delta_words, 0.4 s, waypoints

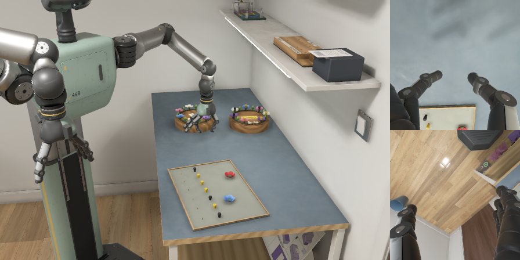R -360 551 896, 0 100 0, 60 0 80, 126, tips 0 -75 145, 23 74 147, 0 74 147, -23 74 147. L 50 851 1712, -1 100 0, 99 1 15, 42, tips 0 31 145, 23 -102 129, 0 -29 147, -23 -102 129. Base. Camera 944, 0 45 89, 100 1 0

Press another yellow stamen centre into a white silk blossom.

R right 0 tipaway 0 L left 20 down 13 near 150 ccw 7 open 1t500500500i500501501m500499500r500501501 B500500500
